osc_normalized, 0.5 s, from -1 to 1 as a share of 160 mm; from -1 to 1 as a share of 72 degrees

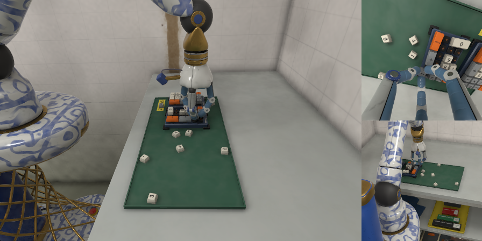R 572 27 60, 0 -1 -100, 26 97 -1, 13, tips 0 -12 146, 13 7 146, -14 7 146. Base. Camera 554 -497 372, -4 84 -54, 100 3 -3

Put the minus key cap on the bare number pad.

[-0.011, 0.062, 0.001, -0.003, 0.000, 0.179, 1.00, 0.000, 0.000, 0.008, 0.000, 0.000, 0.000, 0.010, 0.006, 0.001, 0.000, 0.000, 0.000]
